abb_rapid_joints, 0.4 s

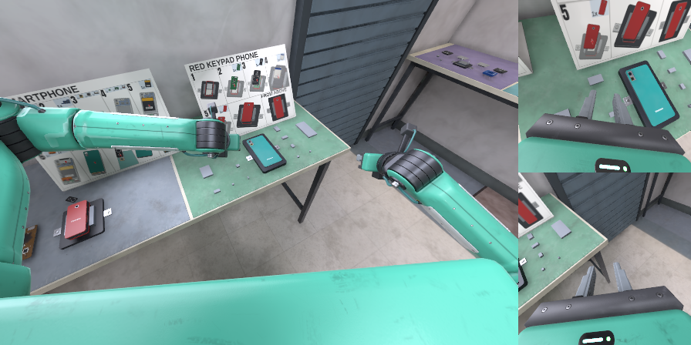R joints 0 57 -3 138 -155 80 49, 510 -387 938, 75 -14 -65, -18 -98 1, 34. L joints 92 31 -105 115 -136 72 89, 614 70 928, 64 -7 -77, -11 -99 0, 32. Torso joints 605. Base. Camera 129 -7 1389, 61 -4 -79, -7 -100 0
T_ROB_R: MoveAbsJ [-0.3,56.6,-3.2,138.1,-155.1,80.3,49.5], vmax, fine, tool0;
T_ROB_R: g_MoveTo 34.4;
T_ROB_L: MoveAbsJ [92.1,31.4,-104.6,115.3,-135.8,72.3,89.4], vmax, fine, tool0;
T_ROB_L: g_MoveTo 32.0;
Set_torso [605.3];
Set_base [0.0,0.0,0.0];

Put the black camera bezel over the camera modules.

T_ROB_R: MoveAbsJ [0.2,56.8,-3.1,138.2,-154.7,80.7,49.5], vmax, fine, tool0;
T_ROB_L: MoveAbsJ [96.9,48.5,-108.8,120.3,-123.6,55.9,61.7], vmax, fine, tool0;
Set_torso [602.2];
